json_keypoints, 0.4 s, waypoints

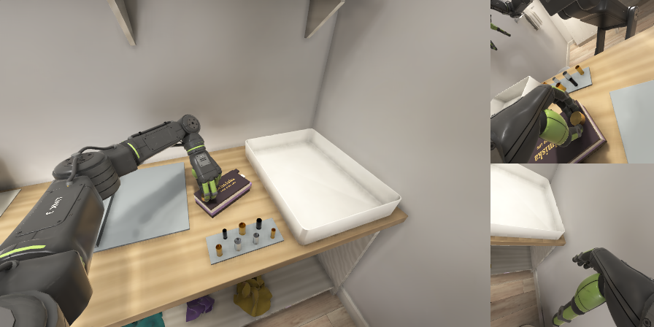R 379 -303 242, 0 0 -100, 100 0 0, 96, tips 15 -12 123, 21 106 124, 4 106 125, -13 107 122, -28 104 102. L 474 330 67, -6 -4 -100, 50 86 -6, 21, tips 17 -29 124, 24 -67 125, 6 -64 125, -10 -43 56, -22 -42 51. Base. Camera 101 34 545, 73 31 -61, 39 -92 0
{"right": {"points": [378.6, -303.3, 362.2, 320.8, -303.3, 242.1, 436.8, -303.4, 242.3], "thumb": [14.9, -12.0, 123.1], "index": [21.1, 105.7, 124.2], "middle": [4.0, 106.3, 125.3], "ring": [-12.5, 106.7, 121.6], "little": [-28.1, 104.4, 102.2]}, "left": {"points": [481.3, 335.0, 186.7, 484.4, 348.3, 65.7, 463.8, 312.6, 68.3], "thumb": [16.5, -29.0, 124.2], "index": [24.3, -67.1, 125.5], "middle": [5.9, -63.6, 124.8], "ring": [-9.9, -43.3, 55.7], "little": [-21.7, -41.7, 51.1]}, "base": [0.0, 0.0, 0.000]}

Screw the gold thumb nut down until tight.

{"right": {"points": [378.2, -303.0, 362.4, 320.3, -302.9, 242.3, 436.3, -303.0, 242.5]}, "left": {"points": [475.0, 339.3, 188.8, 468.2, 357.3, 67.7, 476.2, 307.1, 70.4], "thumb": [17.0, -23.9, 124.3], "index": [24.3, -71.1, 125.5], "middle": [5.9, -67.6, 124.8], "ring": [-10.3, -42.7, 55.8], "little": [-21.3, -41.7, 51.3]}, "base": [-0.1, 0.1, 0.000]}
